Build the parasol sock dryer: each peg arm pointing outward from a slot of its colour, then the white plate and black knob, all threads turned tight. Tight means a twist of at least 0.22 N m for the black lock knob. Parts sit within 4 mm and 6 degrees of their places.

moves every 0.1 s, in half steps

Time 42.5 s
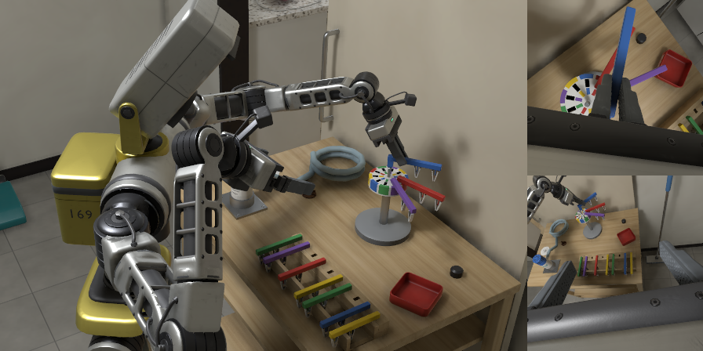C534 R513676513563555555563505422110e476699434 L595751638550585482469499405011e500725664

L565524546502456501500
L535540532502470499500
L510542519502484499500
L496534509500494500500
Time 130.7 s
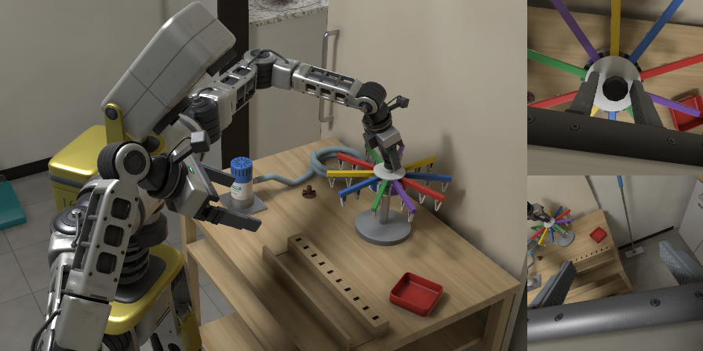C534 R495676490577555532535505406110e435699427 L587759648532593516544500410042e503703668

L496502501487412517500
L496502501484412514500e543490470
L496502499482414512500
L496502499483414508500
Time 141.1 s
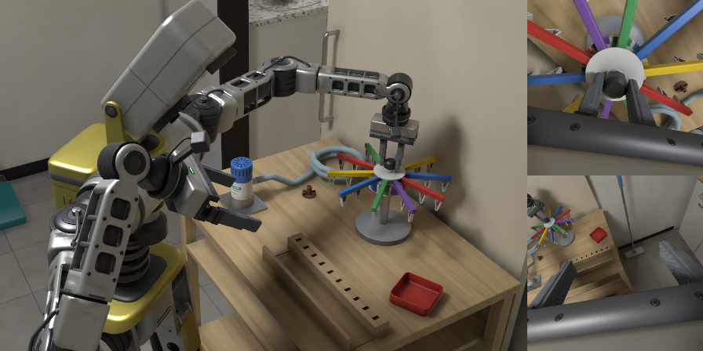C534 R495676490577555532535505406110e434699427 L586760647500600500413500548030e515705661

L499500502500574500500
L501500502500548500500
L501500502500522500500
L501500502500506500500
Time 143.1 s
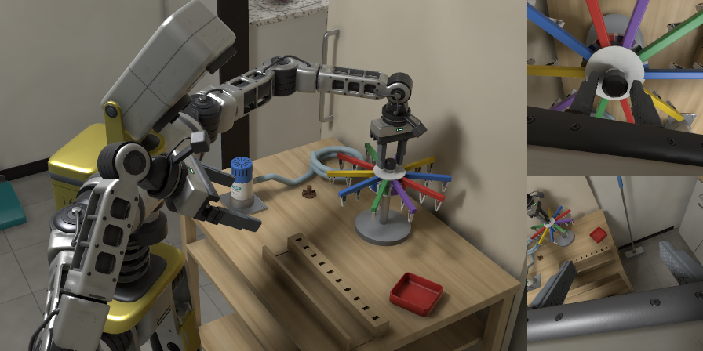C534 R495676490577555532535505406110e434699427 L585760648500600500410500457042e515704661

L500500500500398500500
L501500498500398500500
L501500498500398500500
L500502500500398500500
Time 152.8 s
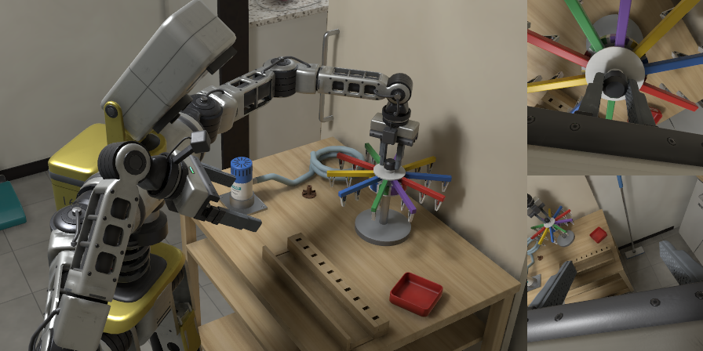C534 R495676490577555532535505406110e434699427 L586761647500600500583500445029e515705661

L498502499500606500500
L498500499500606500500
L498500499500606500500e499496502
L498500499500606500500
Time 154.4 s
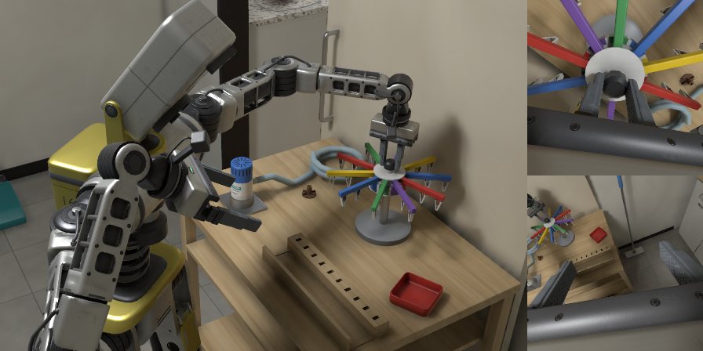C534 R495676490577555532535505406110e434699427 L586761647500600500418500557029e515704661

L500500500500548500500
L500500500500522500500
hold
hold
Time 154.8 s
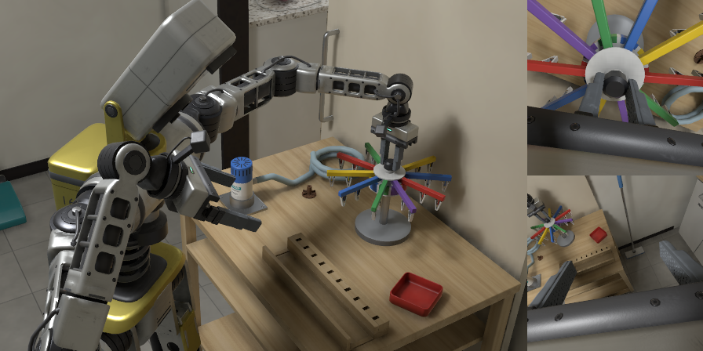C534 R495676490577555532535505406110e434699427 L586761647500600500432500574029e515704661

L500500500500500500513
hold
hold
hold
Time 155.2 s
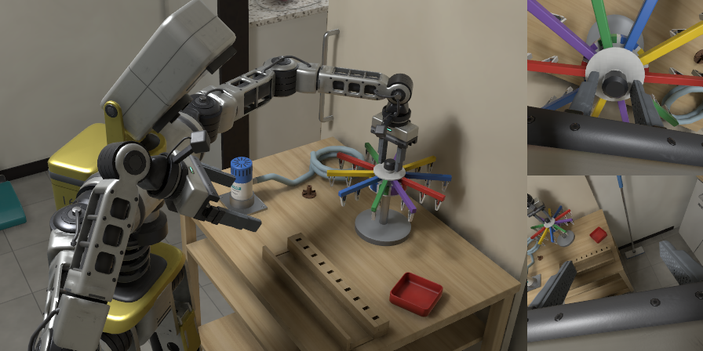C534 R495676490577555532535505406110e434699427 L586761647500600500432500574042e515704661

L500500500500490500500
L500500500500468500500
L500500500500444500500
L500500500500418500500
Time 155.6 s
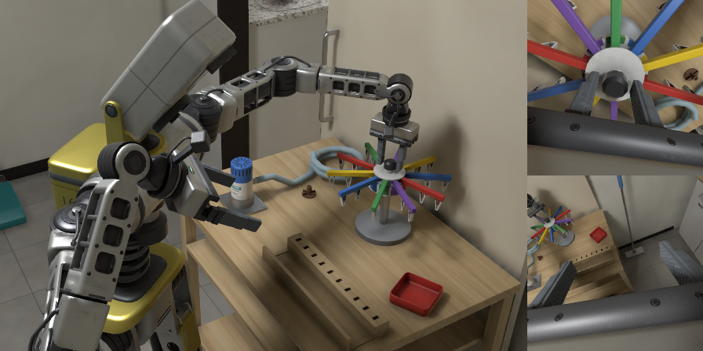C534 R495676490577555532535505406110e434699427 L586761647500600500413500549042e515704661

L500500500500402500500
L500500500500396500500
L500500500500396500500
L500500500500396500500
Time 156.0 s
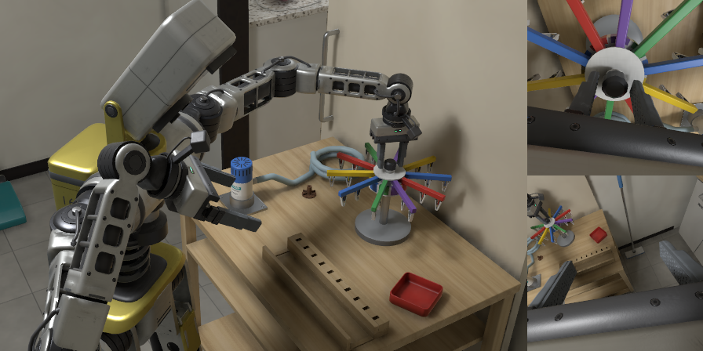C534 R495676490577555532535505406110e434699427 L586761647500600500403500474042e515705661

L500500500500396500500
L500500500500396500500
L500500500502396501500
L499500502502394501500
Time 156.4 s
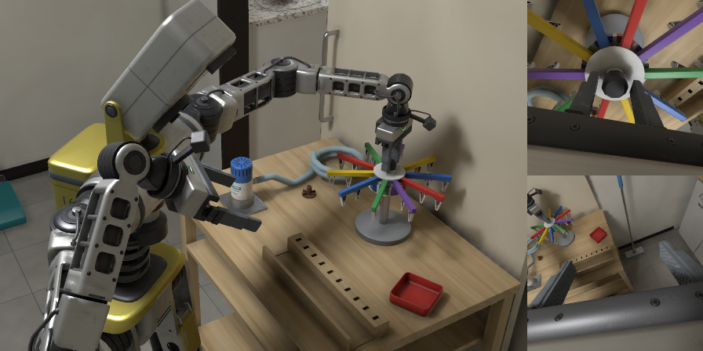C534 R495676490577555532535505406110e434699427 L586761647500600500450500413042e515705661

L500500500500394500500e499494502
L500500500500396500500
L500500500501396498500
L500502500500396500500
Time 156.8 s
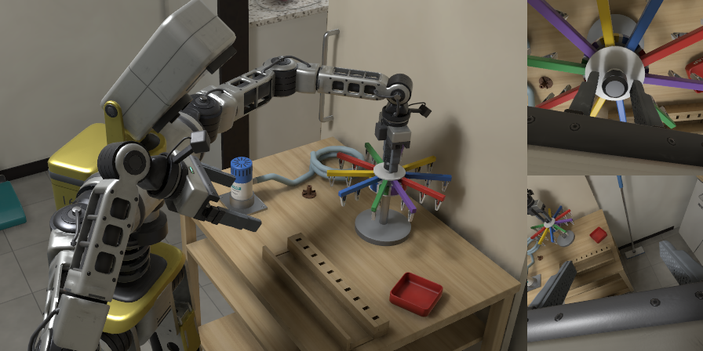C534 R495676490577555532535505406110e434699427 L586761647500600500526500403042e515704661

L500500500500394500500
L500500500500394500500
L500500500500396500500
L500500500500396500500
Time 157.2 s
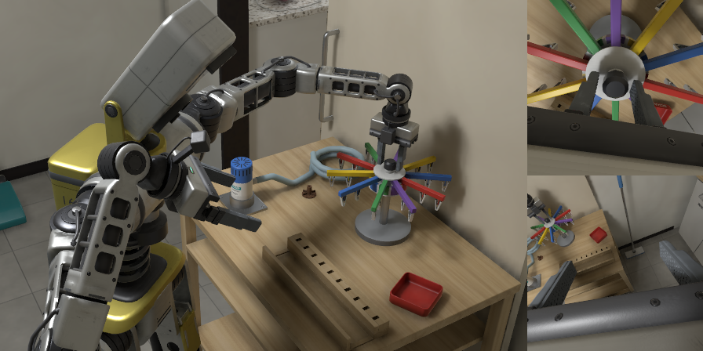C534 R495676490577555532535505406110e434699427 L586761647500600500587500451042e515705661

L500500500500396500500
L500500500500396500500
L500500500500396500500
L500500500500394500500
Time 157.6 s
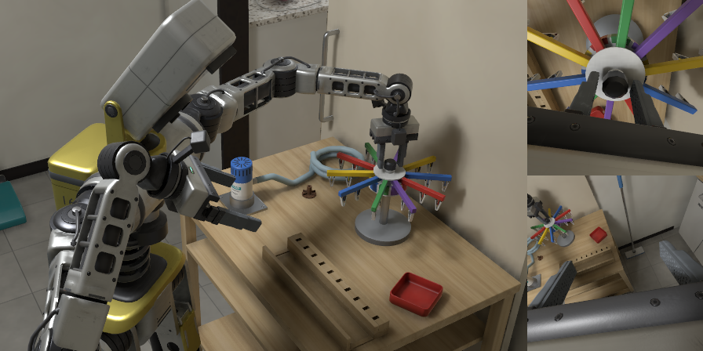C534 R495676490577555532535505406110e434699427 L586761648500600500596500527042e515705661

L498500499500404500500
L500500500500426500500e501492502
L500500500500452500460
L500498500500478500460
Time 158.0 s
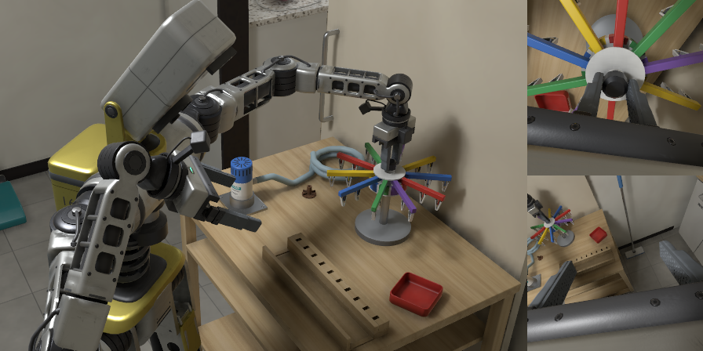C534 R495676490577555532535505406110e434699427 L586761647500600500573500569030e515704661

L500500500499494502469
hold
L500500500500510500500
L500500500500530500500
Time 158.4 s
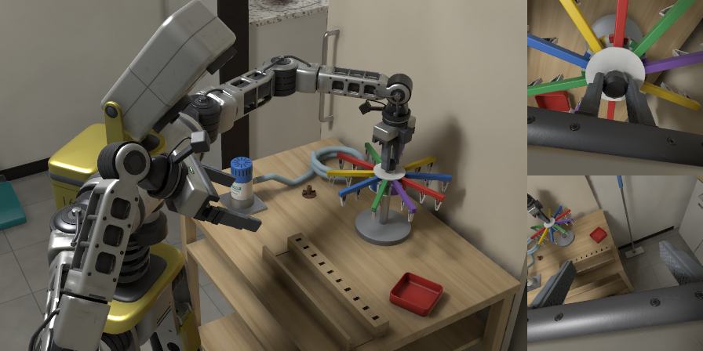C534 R495676490577555532535505406110e434699427 L586761647500600500576500565029e515704661

L500500500499554502500
L500500500499578502500
L498500499499592502500
L498500499499598502500
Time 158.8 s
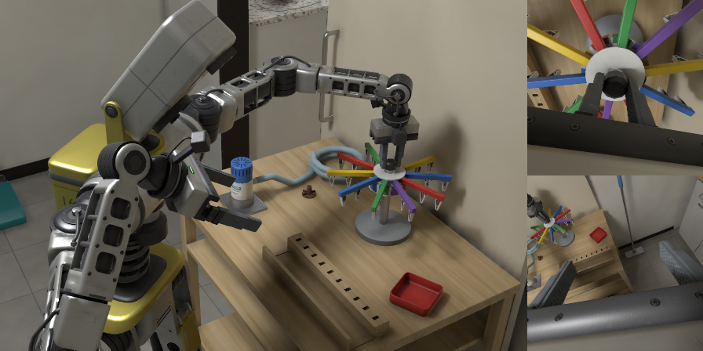C534 R495676490577555532535505406110e434699427 L586761647500600500599500511029e515704661

L498500499499598502500
L498500499499598502500
L498500499499600502500
L498500499499600502500
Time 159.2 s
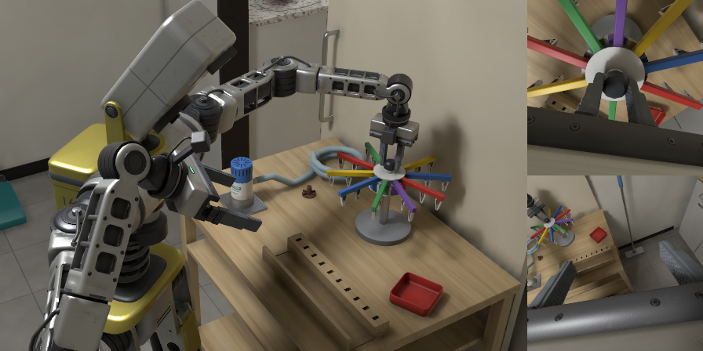C534 R495676490577555532535505406110e434699427 L586761647500600500581500441029e515705661

L498500499500598500500
L498500499500598500500
L498500499502598501500
L498500499502600501500
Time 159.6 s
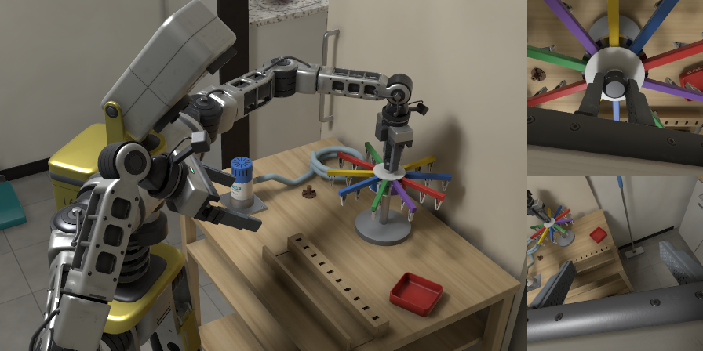C534 R495676490577555532535505406110e434699427 L586761647500600500520500402029e515705661

L498500499500600500500
L498500499502598501500
L498500499502598501500
L498500499500600500500e501492502
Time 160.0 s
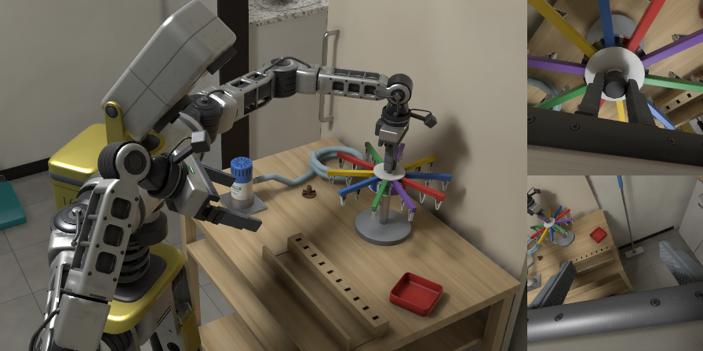C534 R495676490577555532535505406110e434699427 L586761647500600500448500414029e515705661

L498500499500600500500
L498500499500598500500
L498500499500598500500
L498500499500598500500
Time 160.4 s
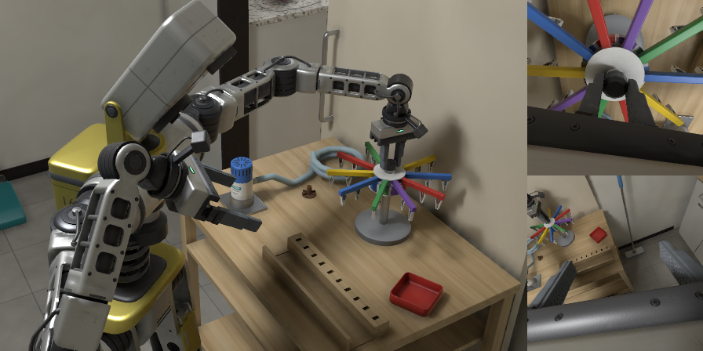C534 R495676490577555532535505406110e434699427 L586761647500600500404500472029e515704661

L500500500500594500500
L500500500500584500500
L500500500501570498500
L500500500501554498500
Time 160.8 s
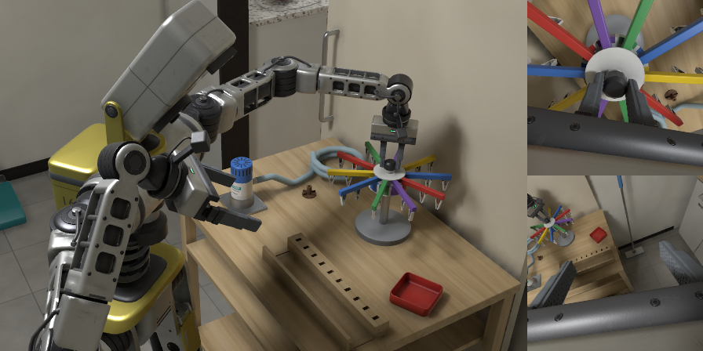C534 R495676490577555532535505406110e434699427 L586761647500600500404500529029e515705661

L500500500500544500500
L500500500500540500500
L500500500500540500500
L500500500500542500500
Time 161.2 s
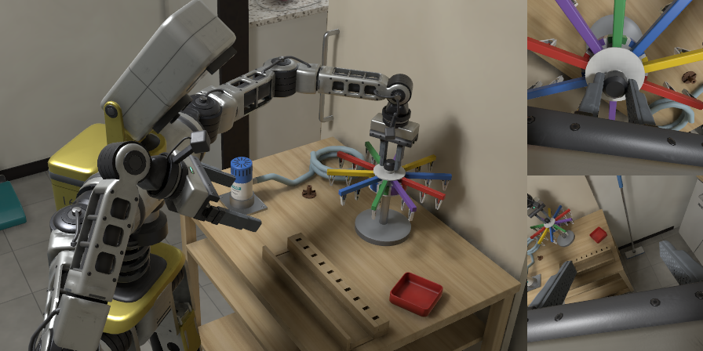C534 R495676490577555532535505406110e434699427 L586761647500600500417500556029e515705661

L500500500500542500500
L500500500500542500500
L500500500500536500500
hold
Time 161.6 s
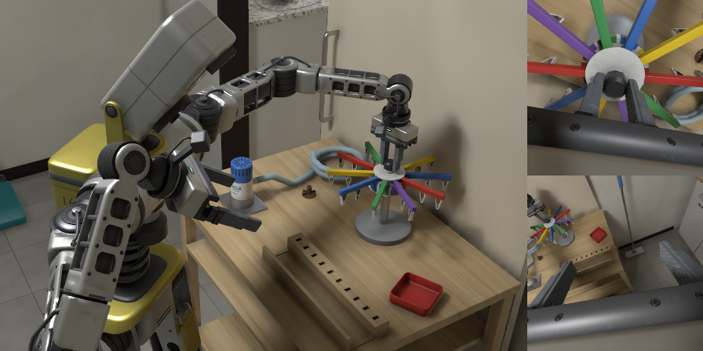C534 R495676490577555532535505406110e434699427 L586761647500600500434500575029e515705661

hold
L500500500500504500518
hold
hold
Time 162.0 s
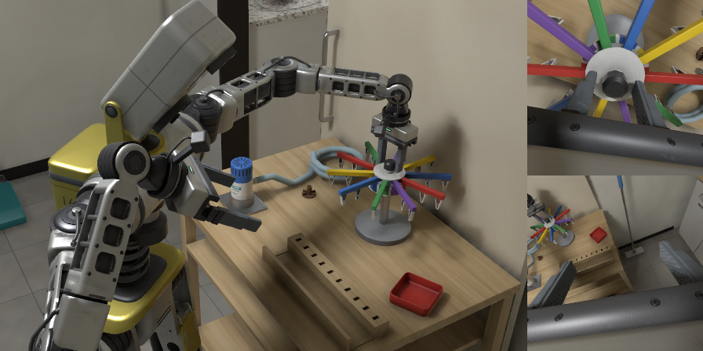C534 R495676490577555532535505406110e434699427 L586761647500600500435500576047e515705661

hold
L500500500500500500513
L500488500
L500474500
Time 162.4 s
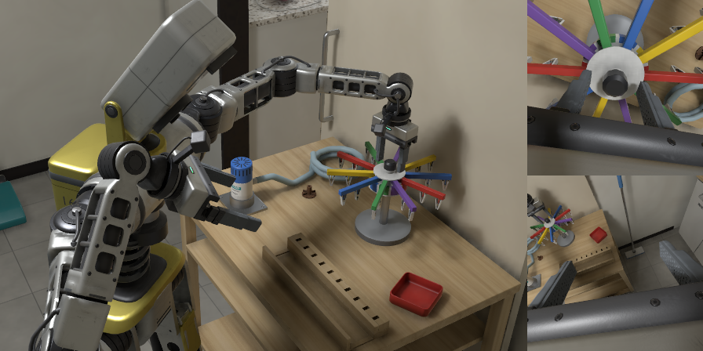C534 R495676490577555532535505406110e434699427 L586759647500600500435500576060e515705661

L494450498501500498500
L488430497502500494500
L470432490506502483500
L447448482511502474500
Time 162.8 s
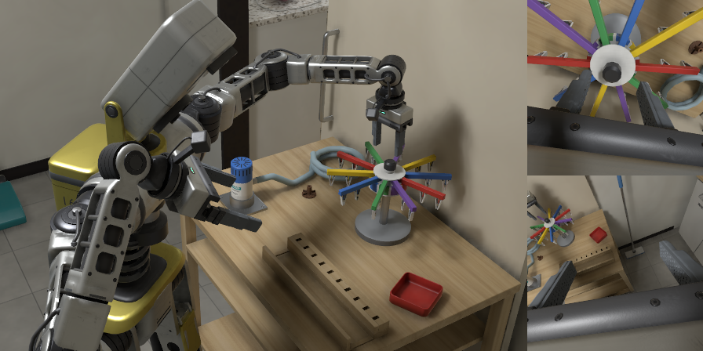C534 R495676490577555532535505406110e434699427 L581746646509600504436503577060e510702664

L430464476513502466500
L423472472514500460500
L421478469513500460500e406494537
L427480471512500464500
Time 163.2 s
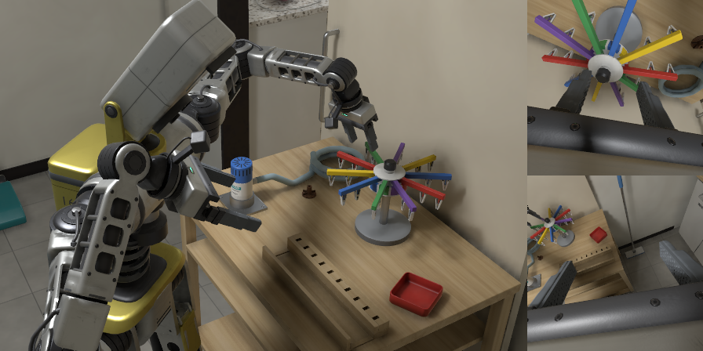C534 R495676490577555532535505406110e434699427 L565740639537592514439513578060e489699674

L440484476510500471500
L459488483505500481500
L476494490503500488500
hold
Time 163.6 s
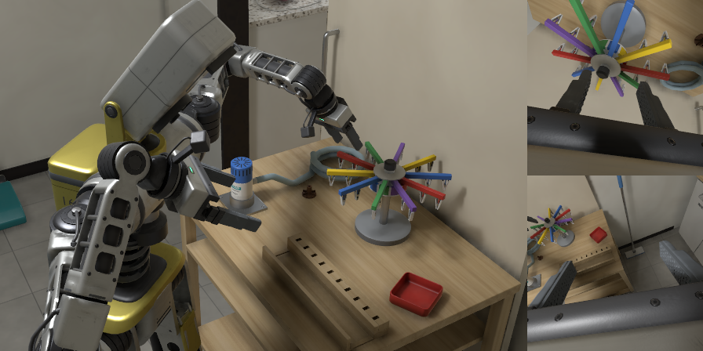C534 R495676490577555532535505406110e434699427 L556738636549585519440518578060e478699676

L498500499
hold
hold
hold
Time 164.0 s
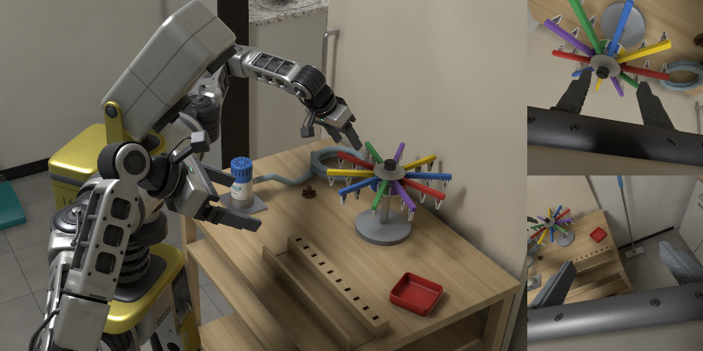C534 R495676490577555532535505406110e434699427 L557737636549585519440517578060e478699676

hold
hold
hold
hold
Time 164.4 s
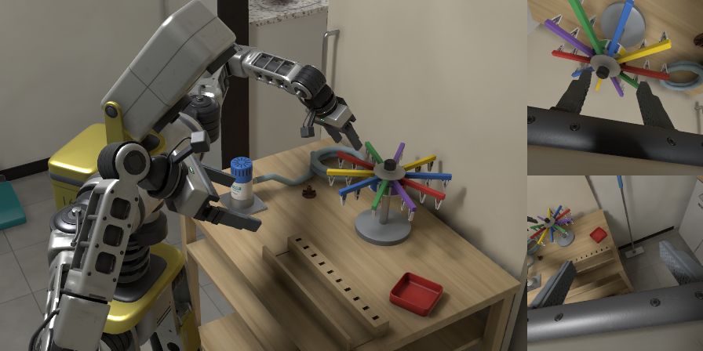C534 R495676490577555532535505406110e434699427 L557737636549585518440517578060e478699676

done
